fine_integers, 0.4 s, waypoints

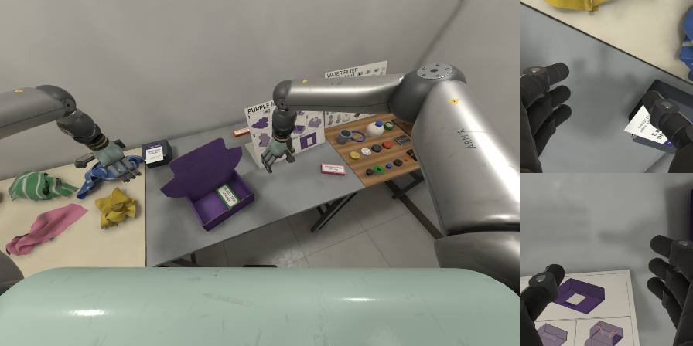R 574 -73 970, 1 -1 -100, -44 90 -1, 82, tips 0 -50 145, 23 49 147, 0 49 147, -23 49 147. L 528 537 977, 1 -2 -100, 75 66 0, 70, tips 0 45 145, 23 -43 147, 0 -43 147, -23 -43 147. Base. Head 0 56. Camera 125 6 1552, 56 0 -83, 0 -100 0
57418,-7262,96966,-7119,30500,-199,8151,0,-5040,14502,2303,4865,14666,0,4881,14696,-2303,4876,14685,52768,53717,97742,12905,28448,-138,6971,0,4487,14499,2303,-4273,14662,0,-4254,14667,-2303,-4256,14688,0,0,0,30,9756

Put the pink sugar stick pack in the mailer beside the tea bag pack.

57508,-7437,96880,-7119,30511,-164,8231,0,-5087,14499,2303,4901,14665,0,4917,14695,-2303,4912,14684,52902,53515,97804,12919,28466,-102,7011,0,4493,14490,2303,-4307,14663,0,-4288,14669,-2303,-4290,14690,8561,-6000,-1532,24,9755
